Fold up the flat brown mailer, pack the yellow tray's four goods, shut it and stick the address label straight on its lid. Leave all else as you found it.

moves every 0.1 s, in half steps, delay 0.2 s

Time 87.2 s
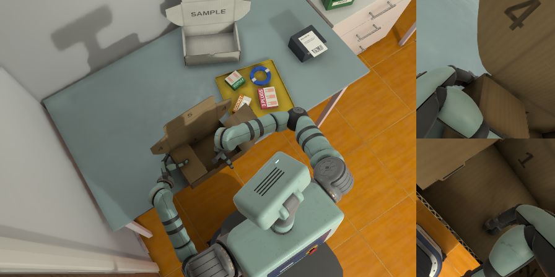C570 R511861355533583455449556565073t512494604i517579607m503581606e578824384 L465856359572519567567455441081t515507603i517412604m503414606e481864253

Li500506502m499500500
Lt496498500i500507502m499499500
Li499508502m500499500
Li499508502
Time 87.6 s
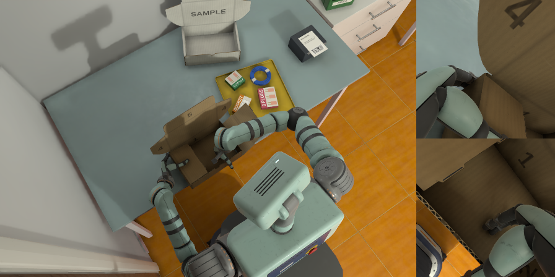C570 R511861355533583455449556565073t512494604i517579607m503581606e578824384 L465856359571520567567455442081t514507603i518413605m501413606e480864253

Lt496498500i499508502m501499500
Li498509502m502499499
hold
Lt496498500i498510502
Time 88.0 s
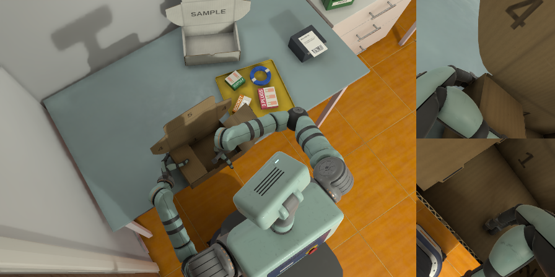C570 R511861355533583455449556565073t512494604i517579607m503581606e578824384 L465856359571520567567454442081t514507603i518415605m501412606e480864253

hold
Lt496498500
Li498510502
hold
Li498510502
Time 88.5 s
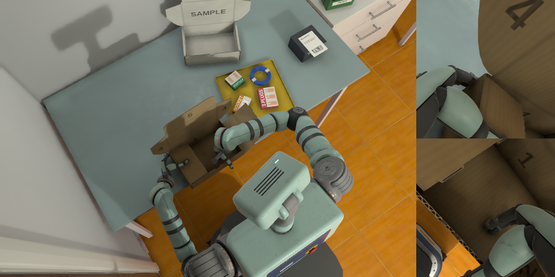C570 R511861355533583455449556565073t512494604i517579607m503581606e578824384 L465856359571520567568454442081t513508603i518416606m503411605e480864253

hold
Li498511502
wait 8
Li499511502
hold
hold
Li498511502
hold
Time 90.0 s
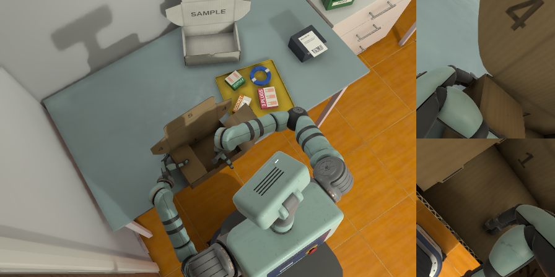C570 R511861355533583455449556565073t512494604i517579607m503581606e578824384 L465856359571520567568454442081t513508603i518417606m503411605e480864253

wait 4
R510486493
R516462487
R516446485t500502500i500502499m500502499e496458519
R515442486499498498500t500504500i500498500m500498499e495460515 Li499507501
R505456490503490505500t500506500i500492500m500492499e495476508
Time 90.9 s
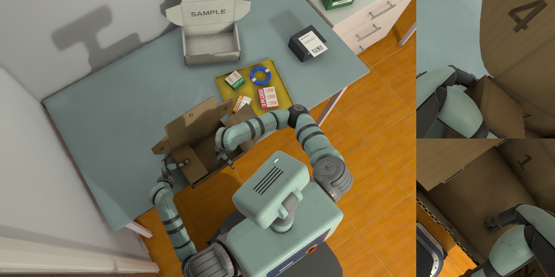C570 R513858354534582454450557565079t513496604i518587605m503587606e579820386 L465856360571520567568454442080t513508603i517420607m503411605e480864253

R493472493508484512500t500506500i500488500m500488500e494498499 Li499504500
R485484495511478517500t500506500i500489500m500488500
R481490496513476520500i500494500m500494500 Li500502500
R479492497513474520500t500506500m500499500
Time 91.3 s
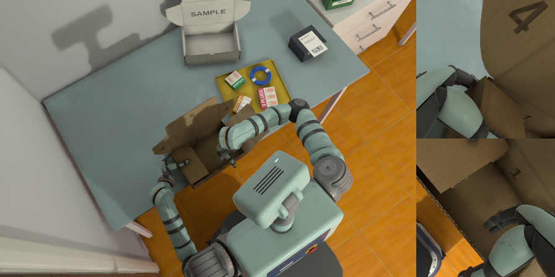C570 R514849352533585459443553563065t513502604i518579605m503580605e578815388 L466856359571520567567454442079t513508603i517422607m503411605e481864253

R479494497513474520500t500502500m500499500 Li500501500
R480494499513474520500
R482494498514474522500t500499500e503548475
R482494498514474522500e505550471 Li500501500
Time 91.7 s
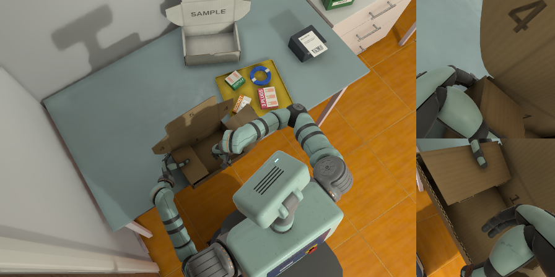C570 R509848352526593473425537554054t513507604i518573605m503574605e577821385 L466856359571520567567454442079t513508603i517422606m503411605e481864253

R481494496514474522500 Li500501501
R481492496514476522500
R482494498513476520500
R479494497512472518500 L500504500t497498500
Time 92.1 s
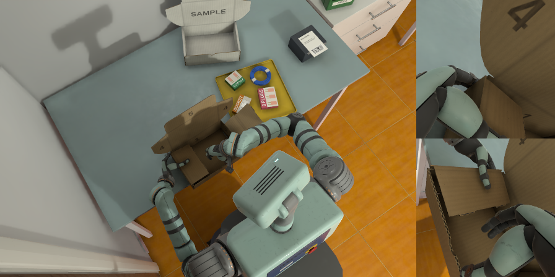C570 R504847352515598488410518541054t513506604i518573605m503573605e578831380 L466856359571520567567454442080t513507603i517420606m503411605e481864253

R477494494510470515500 Li499502500
R476494489504468509500
R476494485500466504500e487506492 Li500500499
R473492484499466503500e478502492
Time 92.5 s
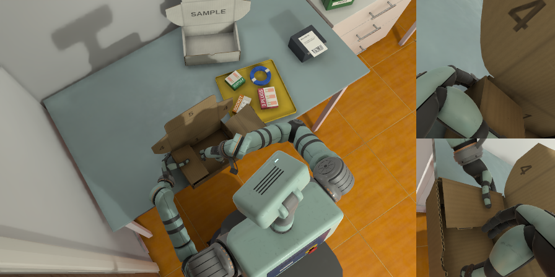C570 R498846352502600498402503522054t513506604i518573605m503573605e579836376 L466856359571520567567454442081t513508603i517418606m503411605e481864253

R473492484500464500500e476496496
R473492484500464500500 Li500501500
R473494484498464501500 Lt497498501i499502501
R470494479498464501500
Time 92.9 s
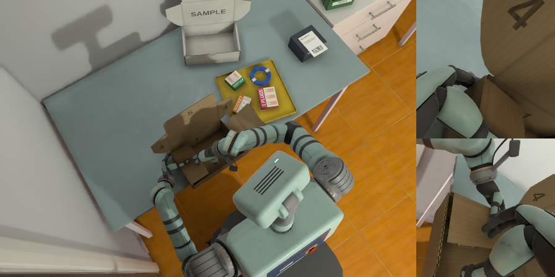C570 R492845348501600499400501495054t513506604i518573605m503573605e575836374 L466856359571520567567454442080t513507603i518418605m503411605e481864253

R466496477501464502500 Li499503501
R464498473501466502500
R463498472498466501500
R460504471498468501500 Lt497497500i500504501
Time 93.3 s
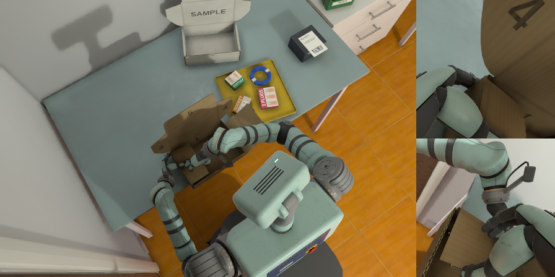C570 R485844344501600499405501468054t513506604i518573605m503573605e567833373 L466856359571520567567454442081t513509603i517418606m503411605e481864253

R464510473501472502500
R479508483501484502500
hold
hold
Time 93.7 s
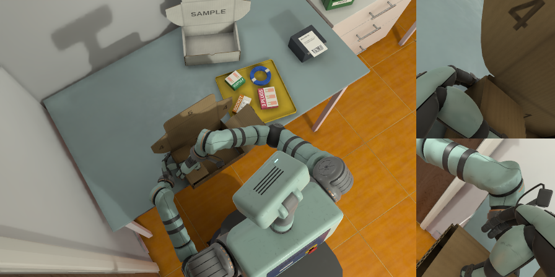C570 R476845338501600499416500446054t513506604i518573605m503573605e558831370 L466856359571520567567454442081t513508603i517419606m503411605e481864253

R503498501500500500500
hold
hold
Lt496498500
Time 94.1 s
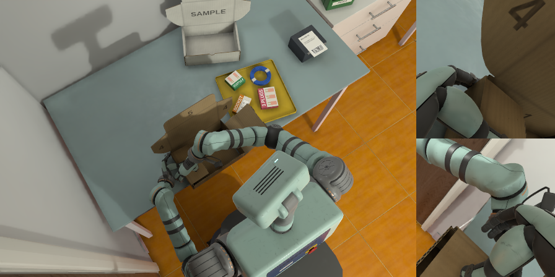C570 R476846337501600499417500444054t513506604i518573605m503573605e557831369 L466856359571520567567454442080t514508603i518419606m503411605e481864253

Li500503500
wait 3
Li499502501
Lt495498500i499503501
hold
R504504500
R511518498
R512528497500502500500
R507532500e516512499
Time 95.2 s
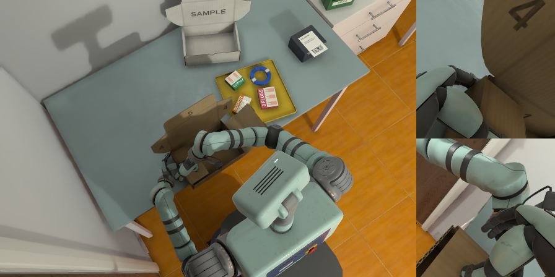C570 R476847337501600499417500444054t513506604i518573605m503573605e558832369 L466856359571520567567454442080t513508603i517419606m503411605e481864253

R506530501e515506505
R509526503
R509522503t500505500i500495500m500495500
R503518501t500501500 Lt497498500
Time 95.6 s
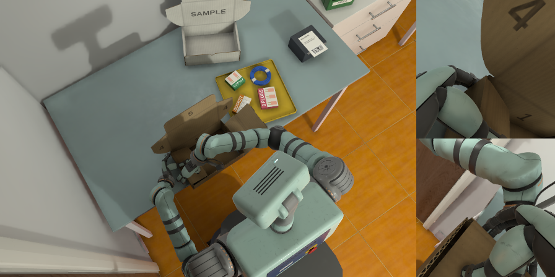C570 R478854337501600499417500445054t513507604i518573605m503573605e561834369 L466856359571520567567454442079t512507603i517419606m503411605e481864253

R499518498i500495500m500495500
R498518497i500495500m500495500 Lt498499500
R498518497i500495500m500495500 Li500503500
R498516497i500495500m500495500
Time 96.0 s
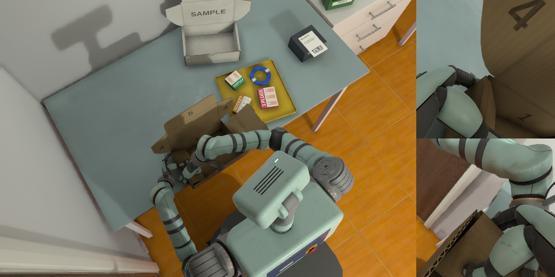C570 R478858337501600499417500445046t513509604i518568605m503568605e563836368 L466856359571520567568454442079t512506603i517419606m503411605e481864253

R498516497i500495500m500495500 Lt498499500
R498516497i500495500m500495500e502502499
R498514497i500495500m500496500e502498503 L500500500
R498514497i500495500m500496500e500496504 L500494500t498499500e486498497
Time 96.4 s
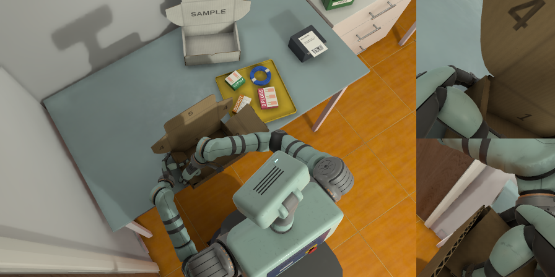C570 R477862337501600499417500445042t512507604i518561605m503561605e563838366 L466856359571520567567454442078t513506603i517421606m503411605e481864253

R497510495i500495500m500496500e499496503 L501488497502502503500i499502501e475494490
R497504495i500495500m500496500 L500486493506508506500i500503501e470492486
Ri500495500m500496500 L503488486511516510500e469490482
R500498496i500495500m500495500 L505492482514522515500t501501500e470490479
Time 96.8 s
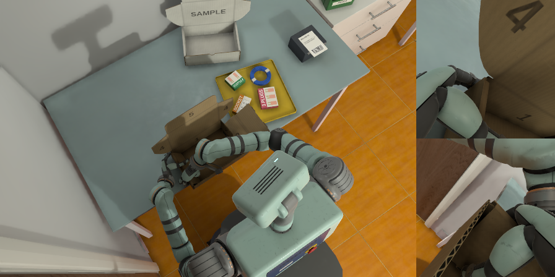C570 R476865336501600499417500445037t513507604i518555605m503556605e563837367 L466855359572520567567456441077t511506603i517421606m503411605e478863252

R498498497i500500499m500495500 L505496485512518511500i500502500
Rt499509500i500495499m500499500 L502498492506508506500
R499498498t500523497i499488496m500496498 Lt498499500i499502500
R500498500t501535492i499480492m500492496 Lt497499500
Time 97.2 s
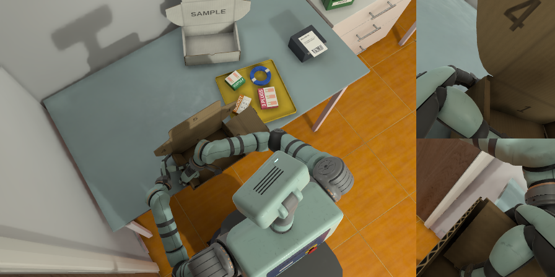C570 R476865336501600499417500445034t514506604i518553605m503552605e562837367 L467853356578521559562466430079t515507603i518420606m503411605e472861248

Rt502533490i499479490m501490495
Rt502533489i498477489m501488495 Lt496499500i500503501
Ri497475488m501486494
hold
